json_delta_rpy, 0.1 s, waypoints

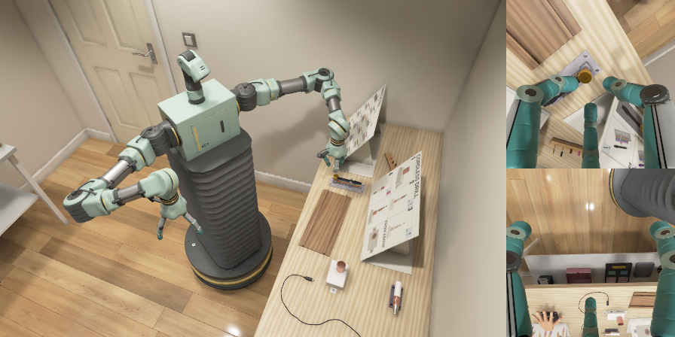R 342 -302 1067, 0 0 -100, 0 100 0, 142, tips 0 -82 147, 71 41 147, -71 41 147. L 396 437 916, 0 1 -100, -92 -38 0, 35, tips 0 26 147, 22 -13 146, -22 -13 147. Base. Camera 1118 -439 2101, -58 36 -73, 59 81 -8

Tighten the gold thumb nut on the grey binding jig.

{"right": {"position": {"x": 0.5, "y": -0.1, "z": -0.3}}, "left": {"position": {"x": -4.0, "y": -2.8, "z": 7.2}, "rotation": {"roll": 0.0, "pitch": 0.2, "yaw": 0.0}, "grip": 0.26, "thumb": {"thumb_x": 0.0, "thumb_y": 0.4, "thumb_z": 0.1}, "index": {"index_x": 0.5, "index_y": -0.2, "index_z": 0.2}, "middle": {"middle_x": 0.1, "middle_y": 0.1, "middle_z": 0.0}}, "base": {"forward": 0.1, "left": -0.4, "turn_left": 0.0}}
